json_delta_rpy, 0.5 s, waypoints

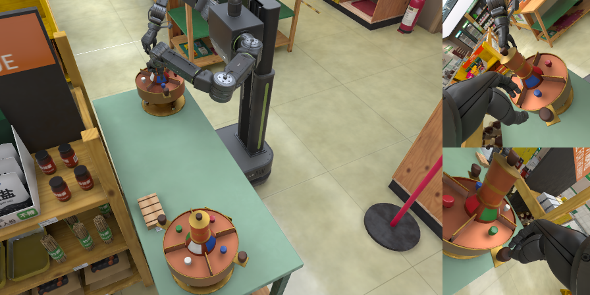R 424 -199 219, 1 -1 -100, 86 52 0, 2, tips 12 32 105, 20 46 106, 5 47 105, -8 34 56, -18 33 50. L 468 73 264, 1 -2 -100, -7 100 -2, 37, tips 12 -14 104, 20 -63 105, 5 -64 105, -8 -34 56, -18 -33 50. Base. Camera 767 1346 1170, -30 -61 -74, -90 43 1

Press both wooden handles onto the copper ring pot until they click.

{"right": {"position": {"x": 0.2, "y": -0.2, "z": 0.0}, "rotation": {"roll": 0.0, "pitch": 0.0, "yaw": -0.1}, "thumb": {"thumb_x": 0.6, "thumb_y": 0.1, "thumb_z": 0.6}, "index": {"index_x": 0.0, "index_y": 0.2, "index_z": 0.1}, "middle": {"middle_x": 0.0, "middle_y": 0.2, "middle_z": 0.4}, "ring": {"ring_x": 0.0, "ring_y": 0.0, "ring_z": 0.1}, "little": {"little_x": 0.1, "little_y": 0.0, "little_z": 0.1}}, "left": {"position": {"x": -15.6, "y": 20.6, "z": -45.0}, "rotation": {"roll": 0.7, "pitch": 0.3, "yaw": -3.0}, "grip": 0.46, "thumb": {"thumb_x": 0.2, "thumb_y": 0.3, "thumb_z": 0.0}, "middle": {"middle_x": 0.0, "middle_y": 0.3, "middle_z": 0.0}, "ring": {"ring_x": 0.0, "ring_y": -0.5, "ring_z": 0.0}, "little": {"little_x": 0.2, "little_y": 0.0, "little_z": 0.1}}, "base": {"forward": 0.0, "left": -0.1, "turn_left": 0.0}}
